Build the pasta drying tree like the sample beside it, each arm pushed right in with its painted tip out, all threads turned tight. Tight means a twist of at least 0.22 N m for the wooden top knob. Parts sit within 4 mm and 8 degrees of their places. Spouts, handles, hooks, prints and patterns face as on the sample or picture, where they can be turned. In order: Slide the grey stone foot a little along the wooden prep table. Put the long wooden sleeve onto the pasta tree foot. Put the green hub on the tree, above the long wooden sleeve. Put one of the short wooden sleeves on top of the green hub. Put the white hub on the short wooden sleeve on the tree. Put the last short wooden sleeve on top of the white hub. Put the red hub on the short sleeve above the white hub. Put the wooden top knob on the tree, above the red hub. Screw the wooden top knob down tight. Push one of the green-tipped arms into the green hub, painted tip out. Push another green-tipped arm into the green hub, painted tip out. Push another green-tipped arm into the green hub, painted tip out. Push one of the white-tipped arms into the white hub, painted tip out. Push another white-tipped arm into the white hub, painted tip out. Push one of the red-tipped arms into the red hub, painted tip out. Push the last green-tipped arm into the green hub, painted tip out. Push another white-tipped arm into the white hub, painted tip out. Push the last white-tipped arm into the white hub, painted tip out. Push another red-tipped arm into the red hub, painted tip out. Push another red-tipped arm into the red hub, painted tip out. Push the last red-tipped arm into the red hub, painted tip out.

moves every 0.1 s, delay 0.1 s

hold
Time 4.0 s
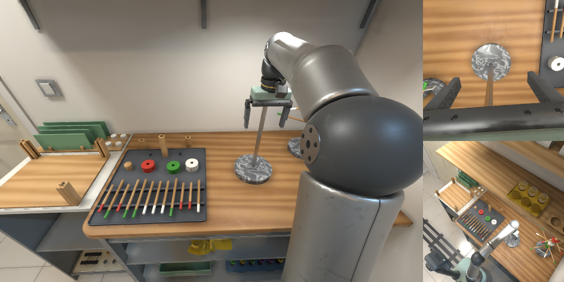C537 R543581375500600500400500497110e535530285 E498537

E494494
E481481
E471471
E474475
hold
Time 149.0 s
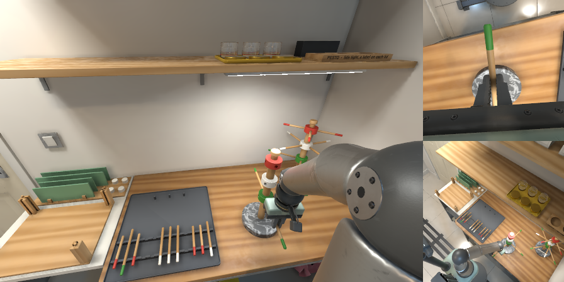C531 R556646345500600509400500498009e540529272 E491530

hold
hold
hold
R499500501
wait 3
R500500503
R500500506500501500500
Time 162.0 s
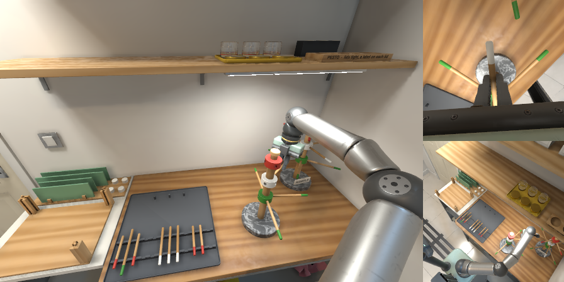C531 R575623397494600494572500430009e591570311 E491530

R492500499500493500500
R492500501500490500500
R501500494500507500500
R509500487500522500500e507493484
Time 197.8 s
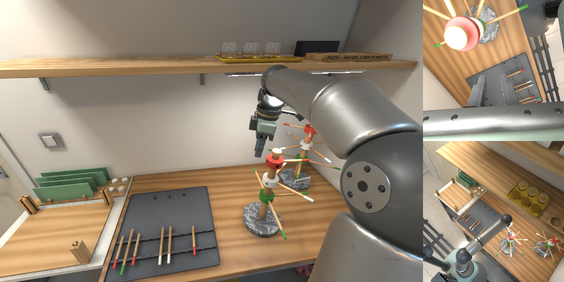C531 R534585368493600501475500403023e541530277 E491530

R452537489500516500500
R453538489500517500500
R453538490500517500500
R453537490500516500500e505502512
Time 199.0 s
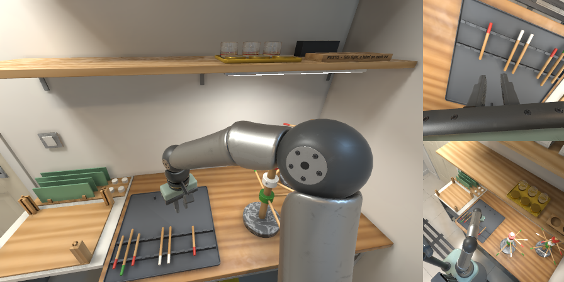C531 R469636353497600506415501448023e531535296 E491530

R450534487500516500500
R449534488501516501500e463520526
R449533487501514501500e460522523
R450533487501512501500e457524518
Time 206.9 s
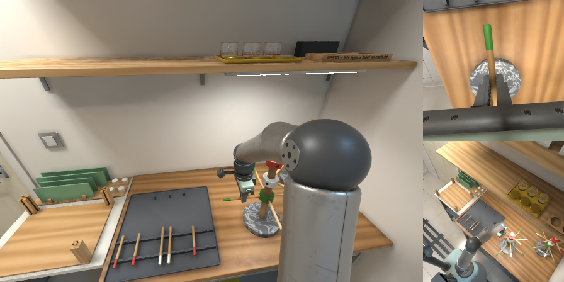C530 R531645375507600501490499600009e536537300 E491530

R506500488501483500500
R506500496501496500500
R505501512499516499500
R505501504499504498500e503502504
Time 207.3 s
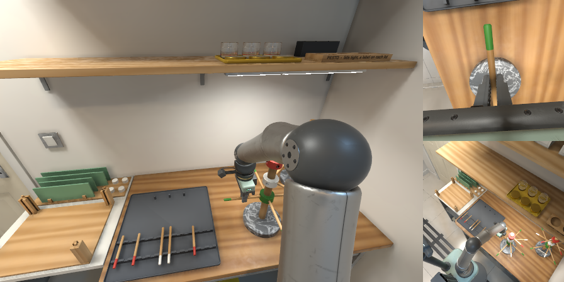C530 R532645375507600501490499600009e536537300 E491530

R505500490501485499500
R505500497501497500500
R504500511499516499500
R504501505499505499500
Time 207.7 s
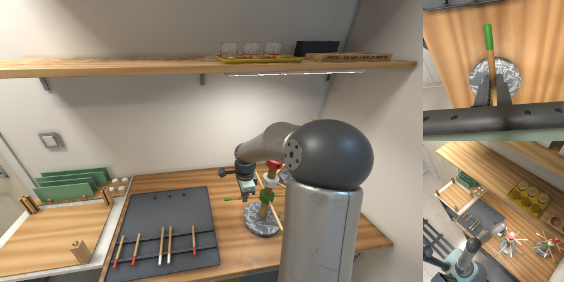C530 R533645375507600501491499600009e537537300 E491530

R504500492501487499500
R501500492501491499500
R498500501499503499500
R498500503499506500500
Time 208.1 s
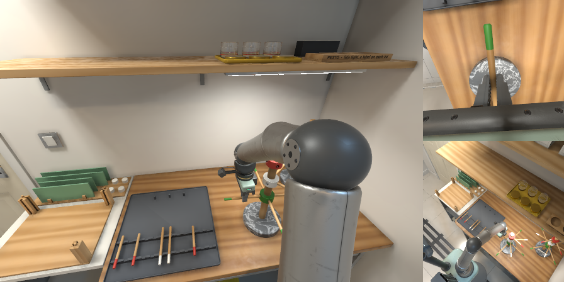C531 R532646374508600501490500599009e536537300 E491530

hold
hold
R498500500500500500514
hold
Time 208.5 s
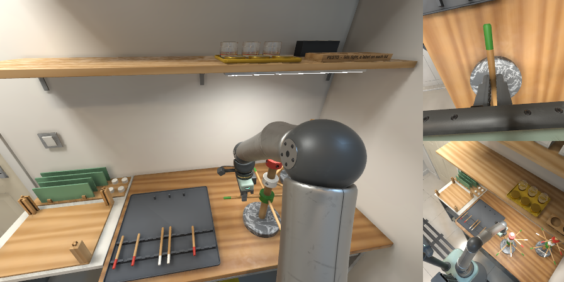C531 R532646375508600500494500600009e536537300 E491530

hold
hold
hold
hold
R499489500
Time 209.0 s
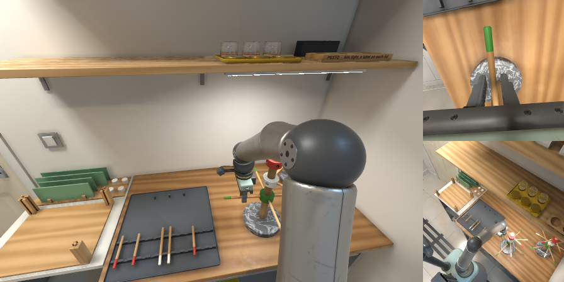C531 R532646375508600500494500600023e536537300 E491530

R497479499
R487480493500498500500
R475485487500495500500
R463486481499487501500
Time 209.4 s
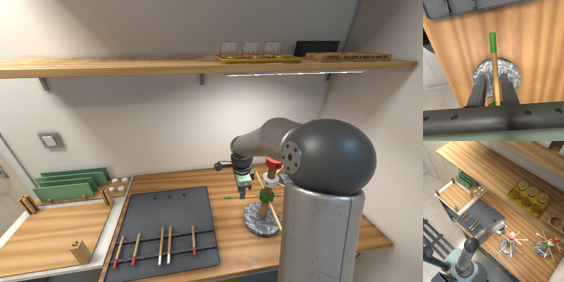C531 R526637372508600501490500600023e534534294 E491530

R455487477499478501500
R453492476499472501500
R454497477499470501500
R455504478500469501500
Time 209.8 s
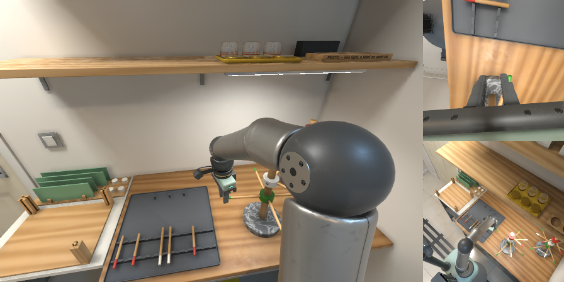C531 R508634363507600502457501590023e531532288 E491530

R454510479500468501500
R456518480500468501500
R458524482500468501500
R459527484500468501500e495506519
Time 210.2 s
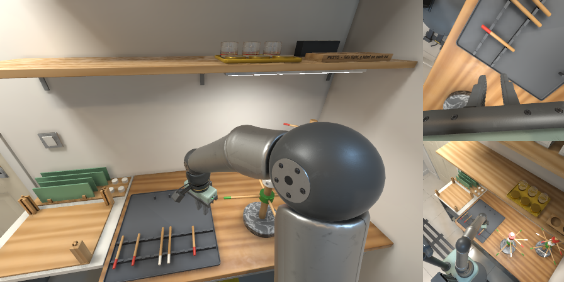C531 R486641353503600505416500554023e526532288 E491530

R460529485501469501500
R461529487501469500500
R460530487501469500500
R462535489501473500500
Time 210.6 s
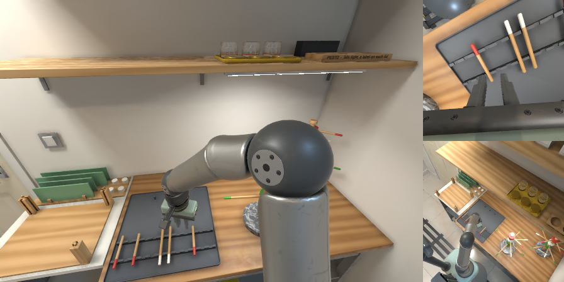C531 R470652348501600507401500514023e523535296 E491530

R467539490501478500500
R478535494501486500500
R490526499501494500500
R497514500
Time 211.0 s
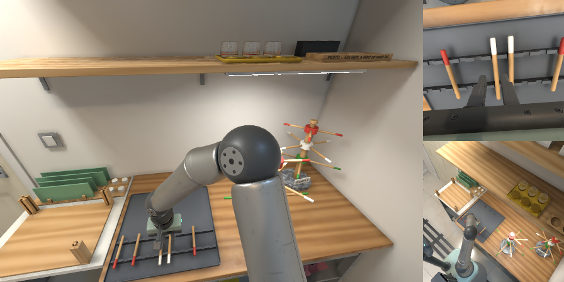C531 R458668344499600508401500485023e514543308 E491530

hold
hold
R501500501
hold
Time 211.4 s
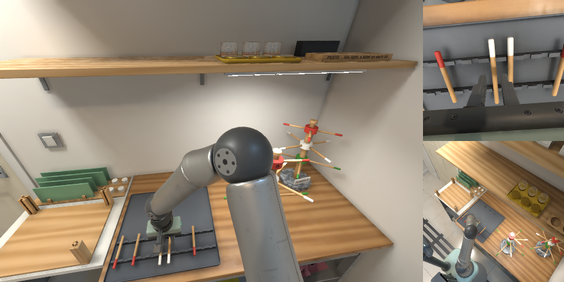C531 R457670344499600509401500485023e512545310 E491530

hold
R499510501
R499520502
R499523502
R499519501e493510512
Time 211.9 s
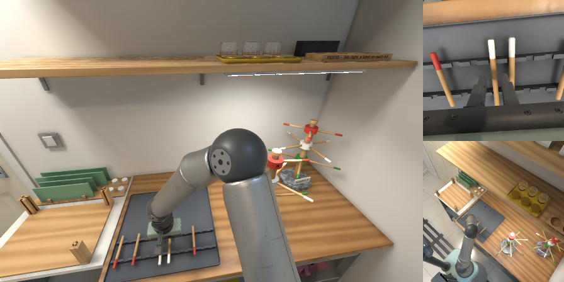C531 R457675345499600509401500485023e509547313 E491530

R500511501
hold
R500500499
R499500500500500500477
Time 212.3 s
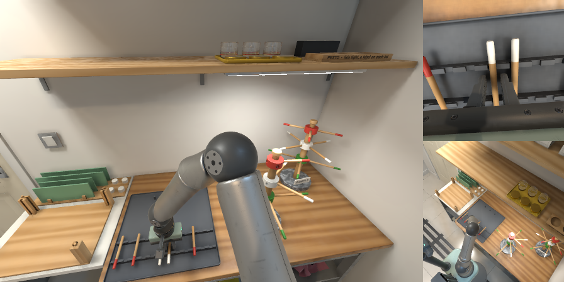C531 R457680345499600509401500485023e507550316 E491530

R500500500
hold
hold
hold
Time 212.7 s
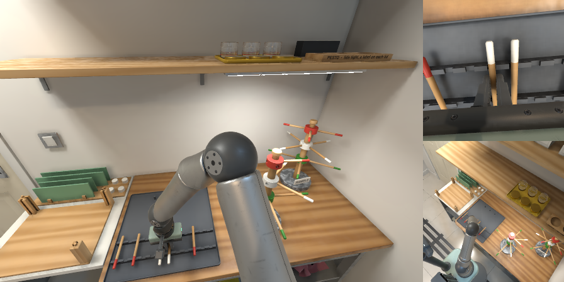C531 R457680345499600509401500485009e507550316 E491530

hold
R501490501
R503480503500501501500
R512476511500504501500
R522476520499509500500
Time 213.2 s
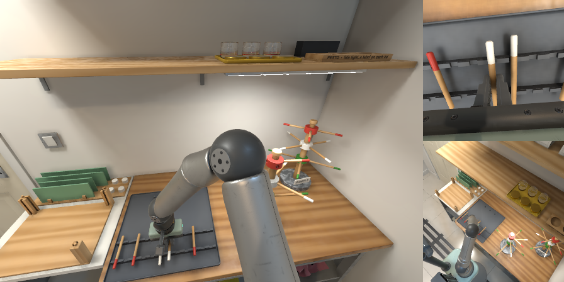C531 R460673347498600509401500488009e512547313 E491530

R529474527498519501500
R532473529498528501500
R530475528498533501500
R526477527498534501500
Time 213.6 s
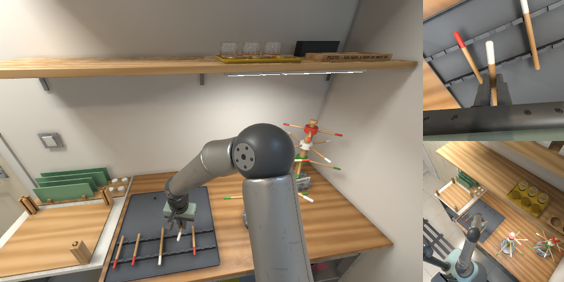C531 R471663358500600507402498520009e520543310 E491530

R526479527498535500500
R525480527498535500500
R524479528499534500500e507500501
R525479528499534500500
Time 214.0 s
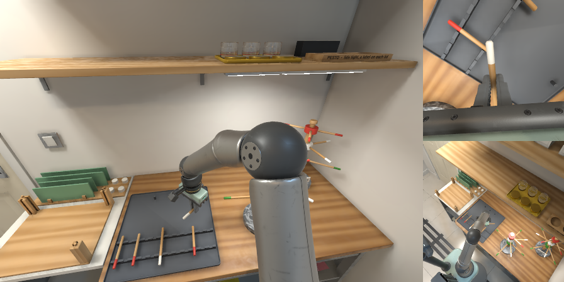C531 R483653370501600503426499568009e523541308 E491530

R527480526499535500500
R529481523499535499500
R532481519499534499500
R534481517499534499500
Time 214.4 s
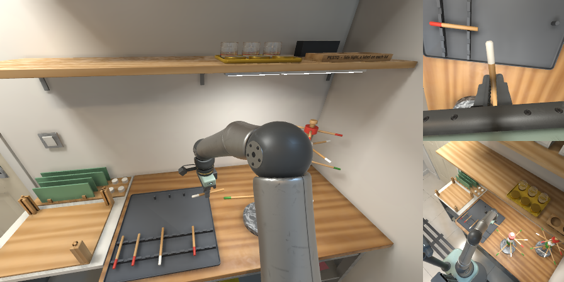C531 R495644381503600500472501596009e525542309 E491530

R534480516499535498500
R534480516499535498500
R534481515500534497500
R536480515500534497500
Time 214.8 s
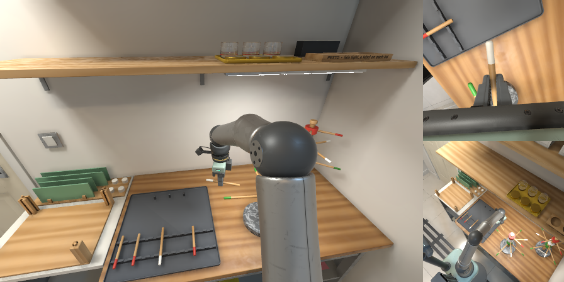C531 R511635388504600497526502597009e527542309 E491530

R540477517500531498500e509504507
R543477519500526498500e512506509
R537482515500517498500
R526487509500507499500
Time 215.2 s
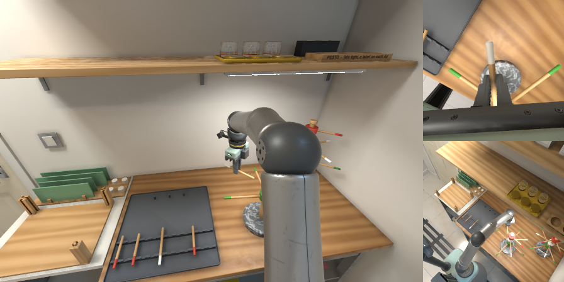C531 R528625396506600494564501576009e530543311 E491530

R513493504
R505498501500500500500
hold
hold
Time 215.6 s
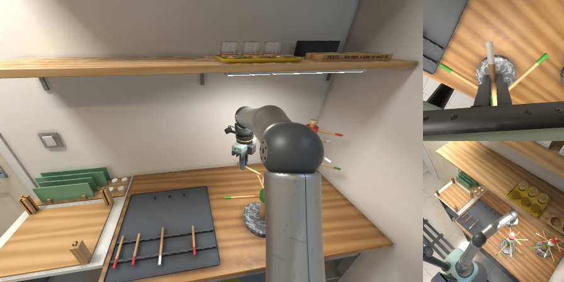C531 R534623397506600494567500574009e532544313 E491530

hold
hold
R499501500
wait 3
R503500497
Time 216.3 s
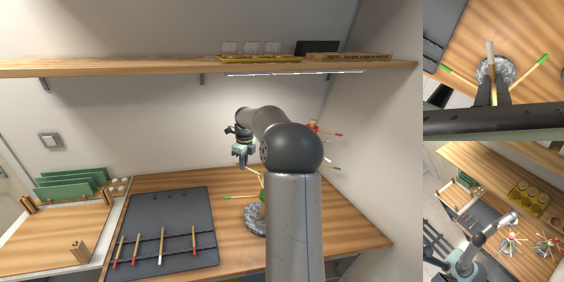C531 R533623397506600494567500574009e532544313 E491530

R505500494500499500500
R506500494
R505500495500498500500
R501500492500493500500
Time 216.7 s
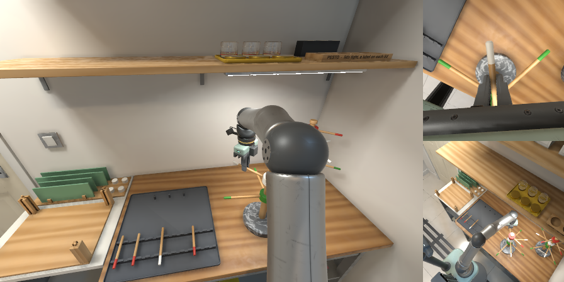C531 R536623395506600494565500576009e533542310 E491530

R499499492500491500500
R506500502499508500500
R513501510499522500500
R504501499500502499500
